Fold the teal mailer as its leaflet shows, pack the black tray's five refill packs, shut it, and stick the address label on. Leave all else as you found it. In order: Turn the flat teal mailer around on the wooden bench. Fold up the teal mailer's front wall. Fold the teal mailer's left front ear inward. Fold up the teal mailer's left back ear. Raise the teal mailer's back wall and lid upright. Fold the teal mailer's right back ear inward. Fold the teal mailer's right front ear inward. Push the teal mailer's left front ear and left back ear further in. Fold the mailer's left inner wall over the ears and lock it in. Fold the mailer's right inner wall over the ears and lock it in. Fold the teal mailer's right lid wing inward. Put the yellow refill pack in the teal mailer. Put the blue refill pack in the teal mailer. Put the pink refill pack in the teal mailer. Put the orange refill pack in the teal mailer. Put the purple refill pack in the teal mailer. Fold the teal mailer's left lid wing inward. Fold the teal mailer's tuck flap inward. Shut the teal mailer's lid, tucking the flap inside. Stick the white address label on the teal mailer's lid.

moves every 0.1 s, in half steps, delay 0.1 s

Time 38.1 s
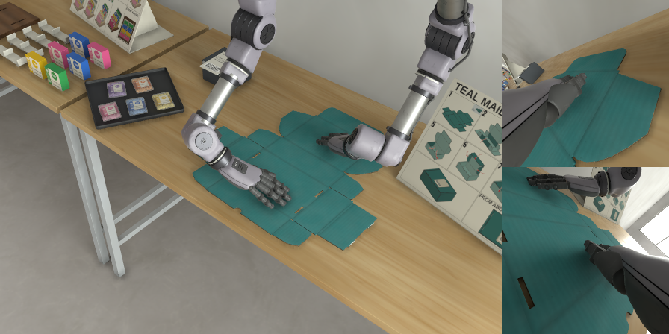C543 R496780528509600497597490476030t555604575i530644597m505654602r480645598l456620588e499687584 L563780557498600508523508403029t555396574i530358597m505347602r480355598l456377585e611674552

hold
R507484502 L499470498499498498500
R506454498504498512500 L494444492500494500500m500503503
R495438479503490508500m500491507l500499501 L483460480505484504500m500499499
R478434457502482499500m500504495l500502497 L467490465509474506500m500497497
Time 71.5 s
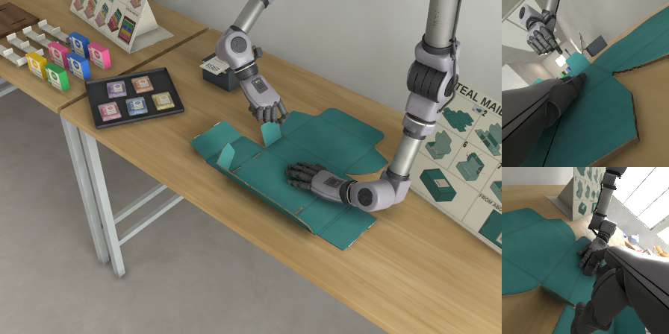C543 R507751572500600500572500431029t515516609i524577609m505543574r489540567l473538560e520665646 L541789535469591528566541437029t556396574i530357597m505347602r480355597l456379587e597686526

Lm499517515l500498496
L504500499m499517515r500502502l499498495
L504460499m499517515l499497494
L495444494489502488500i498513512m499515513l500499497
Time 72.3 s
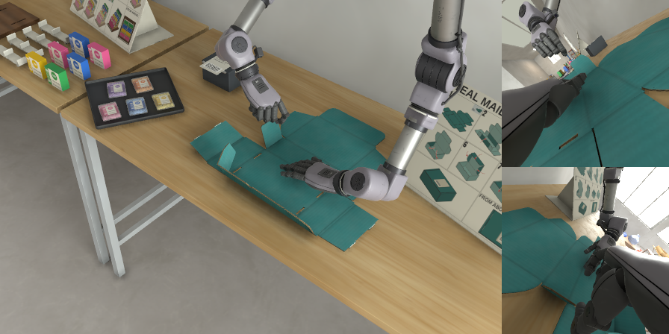C543 R507751572500600500572500431029t515516609i524577609m505543574r489540567l473538560e521665646 L535780531476594525564535431019t556396574i529365606m505359613r480356598l455376584e598685529

L455504479499512498500m500493493l500501500
L469502485500508500500m500494495l500499499
L487500492i500499499
Ll500499498
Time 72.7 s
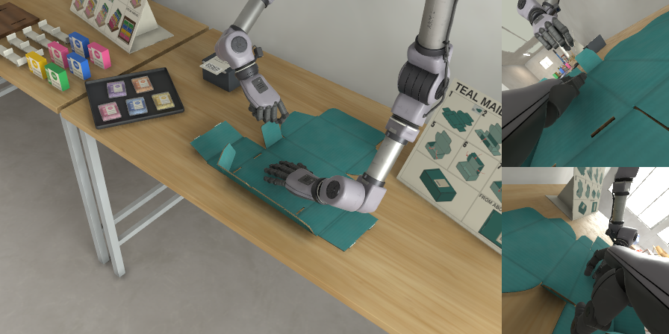C543 R507751572500600500572500431029t515516609i524577609m505543574r489540567l473538560e521665646 L526781527478594527558534426029t556396574i530357597m505346602r480355597l456377585e591687524

L501502502l500499499
Ll500501500
Ll500501501
R500500497 L502500499
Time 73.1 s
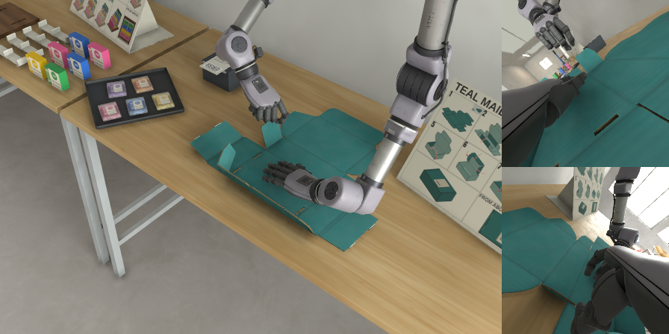C543 R508751572500600500572500431029t515516609i524577609m505543574r489540567l473538560e521665646 L526781527478594527558534426030t556396574i530357597m505346602r480355597l456378585e591687524

R504500495 L506500495 B500497499
R509500488 L512500489 B500494497
R511500485500498500500 L513502488500498500500 B500491495
R513500481500496500500 L517502483 B499489493
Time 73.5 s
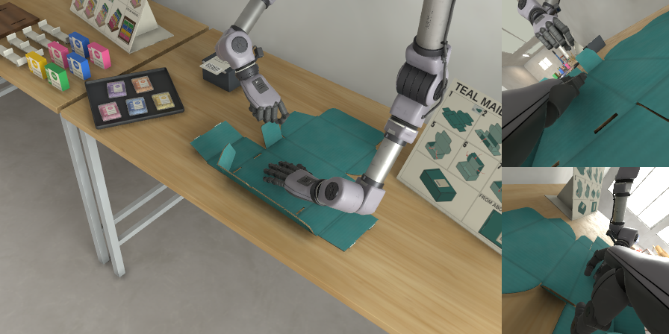C543 R508751572500600500572500431029t515516609i524577609m505543574r489540567l473538560e522666646 L526781527478594527558534426030t556396574i530357597m505346602r480355597l456378585e591687524

R515500477 L520500480500496500500 B499487492
R517500475500496500500 L523500478 B499486492
R518500474 L523500478500496500500 B499486492
R517500475500498500500 L521500477 B499487492
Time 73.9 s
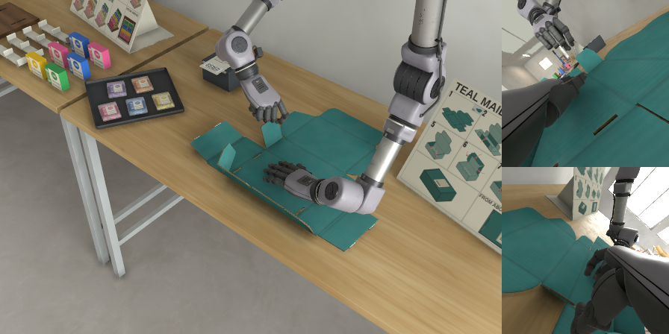C543 R508751572499600500572500431029t515516609i524577609m505543574r489540567l473538560e525668646 L526781527478594527558534426030t556396574i530357597m505346602r480355597l456378585e590687526

R516500478502498499500 L522500479500498500500 B499488492
R511500482500496500500 L515500484500498500500 B500490494
R509500486 L512502486 B500492495
R507500492 L508502491500498500500 B500495497
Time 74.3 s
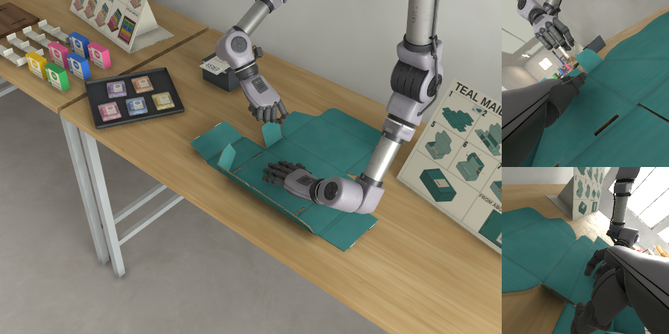C543 R507751572499600500572500431029t515516609i524577609m505543574r489540567l473538560e527670646 L526781527479594527558534426030t556396574i530357597m505346602r480355597l456378585e588687526

hold
L500500500
hold
hold
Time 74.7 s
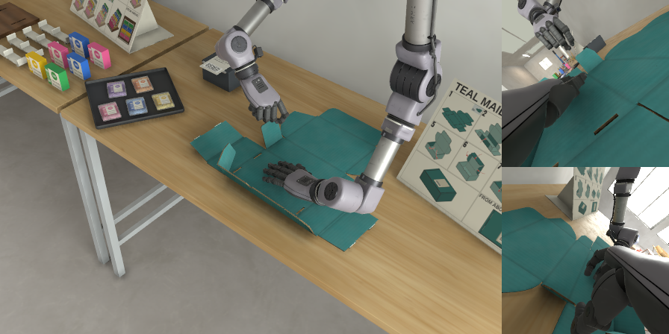C543 R507751572500600500572500431029t515516609i524577609m505543574r489540567l473538560e527670646 L526781527478594527558534426030t556396574i530357597m505346602r480355597l456378585e588686526

R500502500
hold
R499500498
hold
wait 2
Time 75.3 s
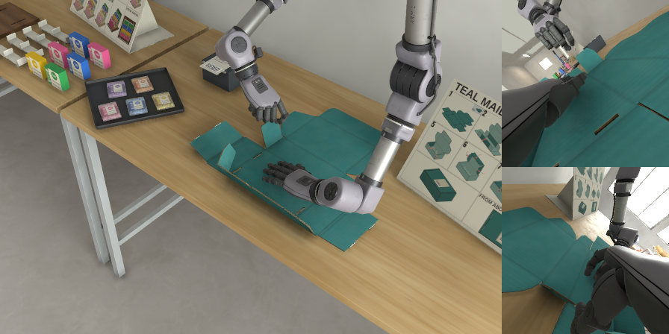C543 R507751572500600500572500431029t515516609i524577609m505543574r489540567l473538560e527670646 L526781527478594527558534426030t556396574i530357597m505346602r480355597l456378585e588686526

R500498500 L500498500
Re501508504 Le509508506
Re500514507 Le514516509
R500502500e500516507 L501502502e514518509
Re501510504 Le509510506
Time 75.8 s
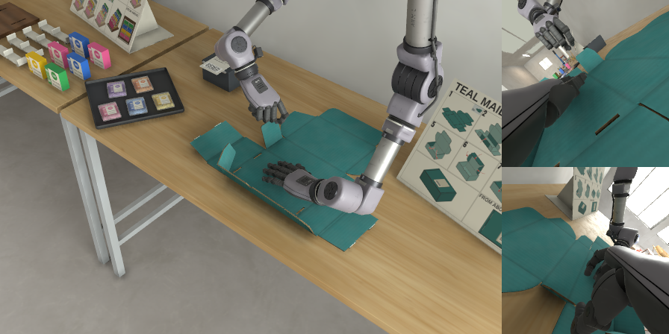C543 R507751572500600500572500431029t515516609i524577609m505543574r489540567l473538560e527672647 L526781527478594527558534426030t556396574i530357597m505346602r480355597l456378585e590689528

hold
hold
hold
L503520498
L505536496
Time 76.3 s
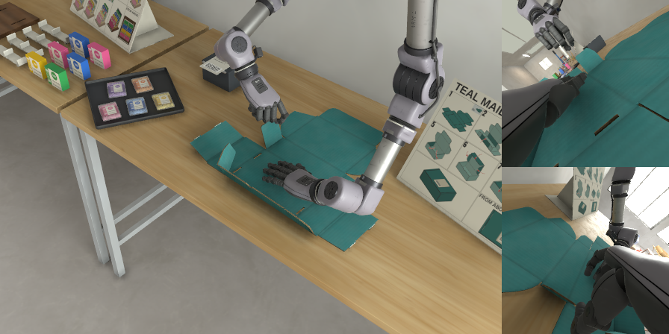C543 R507751572500600500572500431029t515516609i524577609m505543574r489540567l473538560e527673647 L526783527478594527558534426030t556396574i530357597m505346602r480355597l456378585e590690527

R500500500 L503536498
L500530500
L500528500m500503503
L500530500m500503504
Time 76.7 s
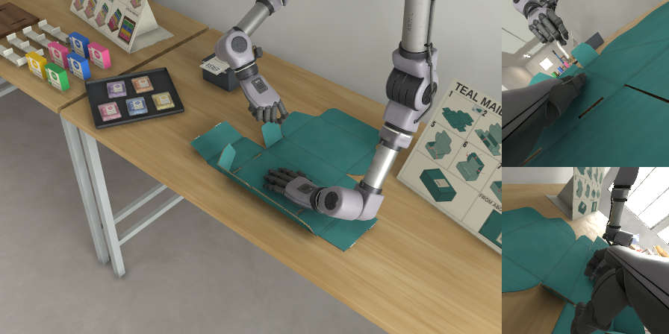C543 R507751572500600500572500431029t515516609i524577609m505543574r489540567l473538560e527673647 L527788527477593528558536427032t556396574i531354594m505343598r480353595l456378585e584691523

L501526502496502495500m500504504
Lm500505505r500504505
Li499504505m500505505
Li499505506m500507507r501505506l501502503
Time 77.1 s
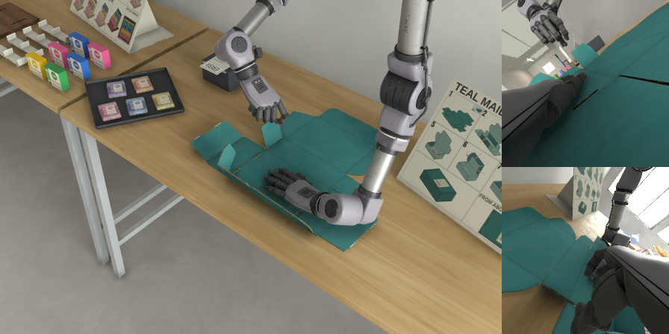C543 R507751572500600500572500431029t515516609i524577609m505543574r489540567l473538560e527673647 L526789527476592531556540428032t555396574i531354593m505343598r480352594l455376583e582691520

R501502502t500504500i500498500 Lm500507507l501503503
R501522504t500507500i500495500 Li499506507m500508507r501506507l501502503
R502542506 Lm500508508r501507507l501502503
R501546502t500504500i500495500 Li499506507m500507506r501507508l501503503
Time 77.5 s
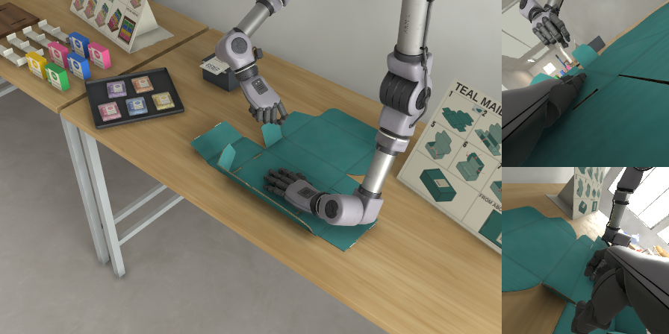C543 R507756573500600500572500431021t515522609i523573609m505543574r489540567l473538560e527674646 L526789527475592532556540428032t555396574i531354593m505344598r480353594l455377584e582691520

R501540502i500495500 Lt500501501i499507508m500505504r501507508l501504504
R501524502t500501500i500495500
R500508500t500501500i500495500 L504520499i499507509m500506506r501508509l501503503
Rt500502500i500495500 Li499508509m500507507r501508509
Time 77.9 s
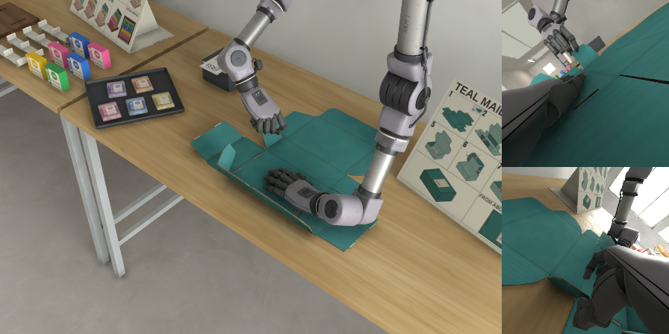C543 R508762573500600500572500431016t516524609i523567609m505543574r489540567l473538560e526675643 L526789527475592532556540427032t556396574i531355594m505345598r480353595l456378585e582691520

Rt500503500i500495500 Lt499500501i499508509m500507508r501509510
Rt500503500i500495500 Lt501501501i499507508m500507508l501503504
Rt500503500i500495500 Lt499500501i499509509m500507509r501509510l501502503
Rt500503500i500495500 Lm500508509l501503503
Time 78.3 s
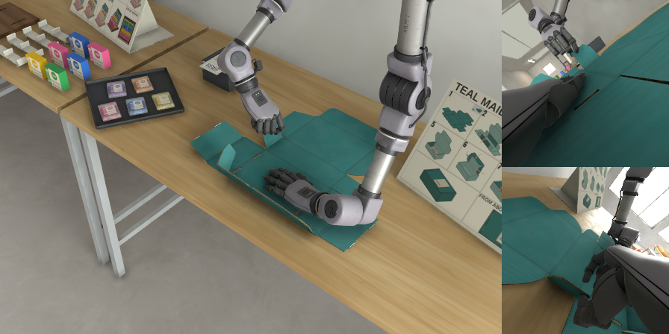C543 R507762573500600500572500431010t516527609i522561609m505543574r489540567l473538560e526675643 L526789527475591532556541428031t556397575i531355595m505346599r480354596l456378585e582691520

Rt500504500i500495500 Lt499499500i499509510r501510510
Rt500504500i500495500 Li499509510m500508509r501509509
Rt500504499i500495500 Li499510510l501503504
Rt500504499i500495500 Lt501500500i499510510m500508510r501510510
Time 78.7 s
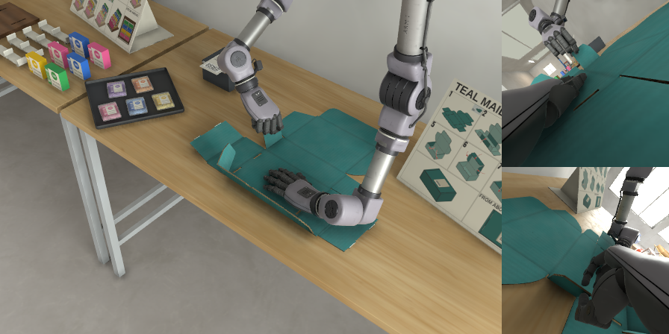C543 R507762573500600500572500431003t516531609i522555610m505543574r489540567l473538560e526675643 L526789527474591532555541428031t556396575i530355595m505345600r480354596l456379585e582691520

Rt500504500i500496500 Li499510511m500509510
Rt500504500 Lt499500500i499511511m500509510l501502502
Rt499500500 Lm500510511r501510510
Rt501504498i500496497m500500499r500500499l500500499
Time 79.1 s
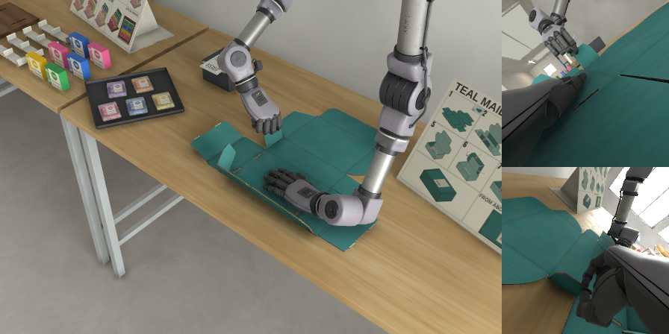C543 R507762573500600500572500431000t516535609i521551610m505543574r489540567l473538560e526675644 L526789527474591532555541428031t555396574i530356596m505345600r480355597l456379586e582691520

Rt501508495i499492494m500500497r500500497l500500497 Li499511511r501510510l500501502
R503500500t502512494i499489492
Rm500500497r500500497l500500497 Lt499499500i499512512r501510511
R501498502502500499500i499488493m500500497r500500497l500500498 Ll501504504
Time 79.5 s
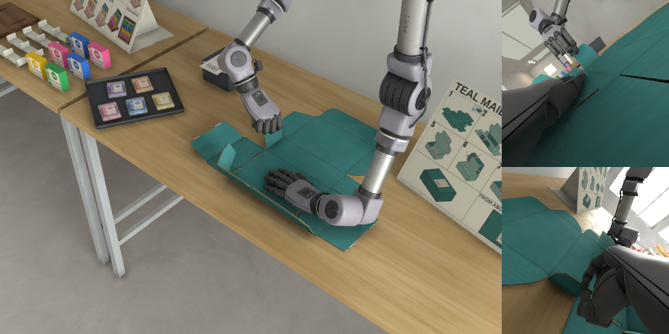C543 R508762572500600499572500430000t516536608i521551609m505543571r489540563l473538557e526675643 L526789527474591532555541428031t555396574i530356596m505345601r480355597l456378586e582691520

Rm500500497r500500497l500500498 Lt500499500r501511511l501505505
Rm500500497r500500497l500500498 Ll500501500
Rm500500497r500500497l500501498 Lt501500500i498512512l500501500
R496500491500496500500 Lr501510510
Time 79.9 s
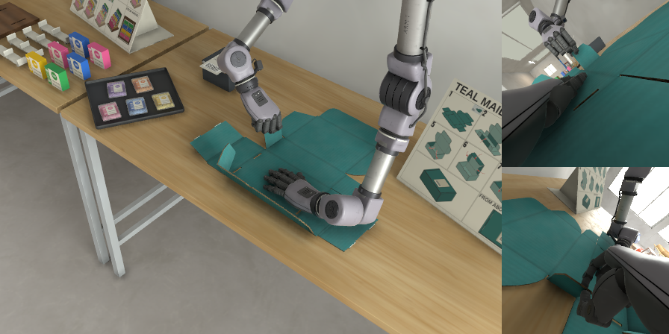C543 R508762572501600500572500430000t516536608i521550610m505543567r489540559l473538554e526675643 L526789527474591532555541428031t556396574i530356596m505345601r480355597l456379586e582691520

R488500467500490500500i499488492m500500497r500501497l500501498 Lt499500501i498513513
R473506450498486501500 Lt501501500l500500501
R461516447500484503500 Lt500501500m500510510
R459530454501482502500t500511495i499489493m500501498r500502499l500501499 Lt499500500
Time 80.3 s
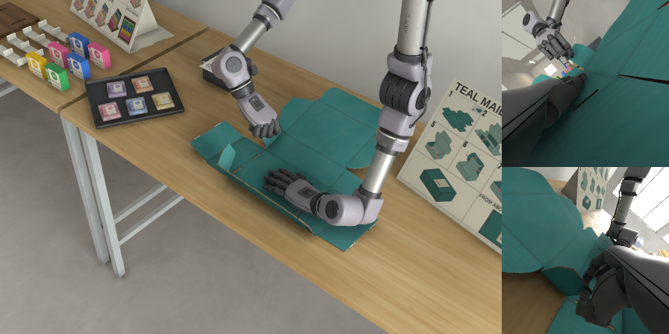C543 R503764564500600500578500438000t518535608i521550609m505543564r488541556l473539552e523681635 L526789527474591532556542428031t556397574i530356596m505346601r480355597l456378586e582691520

R460542460500482500500 Lt501500500m500511511l500501500
R468548469498482501500 Lt502501500i498514513l500500499
R476548478498484501500 Lt501500500m500512511r501511510l500501500
R484546485500486503500 Lt498499500m500512512
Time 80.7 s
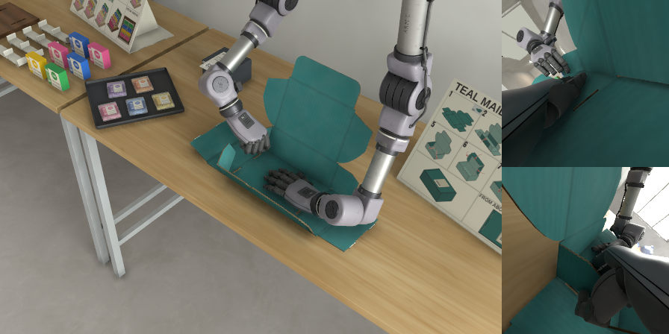C543 R498772558501600500584499446000t518535608i521550609m505544562r488543556l472540551e514687624 L526789527474591532555542428031t556397574i530356596m505346601r480355597l456379585e582691520

R491542492500488503500 Lt499499500l500499500
R498534497498490501500t496511496i499491494m500500501 Lt498499500l500500501
Lt499500500i498514513l500499500
R501518502t496511497 Lt501501500r501511510
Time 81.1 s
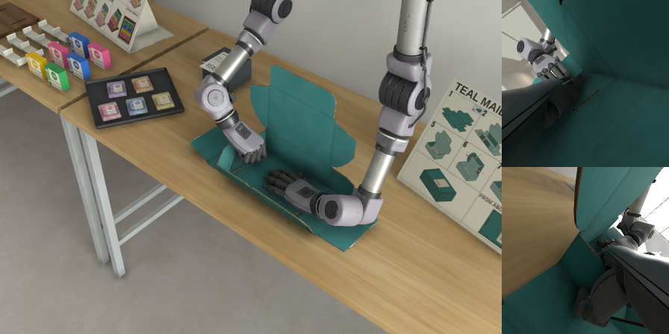C543 R496776557500600501588500452000t521535606i521548607m505546562r488543556l472540551e512688620 L526789527474591532555542428030t555396574i530357597m505346601r480356597l456378586e581691520

Rt497511497 Lt501500500m500512512
Lr501511511l500499499
L506502498t499500500r501510510
L506460498t499500500
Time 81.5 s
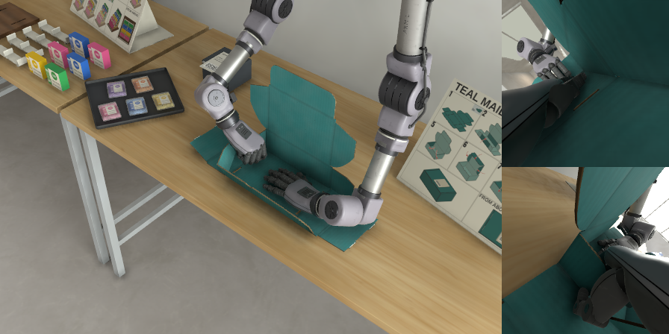C543 R496776557500600500588500452000t521535606i521548606m505546562r488543556l472540551e512688620 L526787527475592531556540427026t555396574i530361601m505350606r480360602l455377584e583691521

L516440488488498487500r501509508
L535448470486496488500t501500500i499508507m500503502r500499500
L552462452486496488500i501494495m500493494r499492493
L563466441486496488500i501490492m500491491r499491491
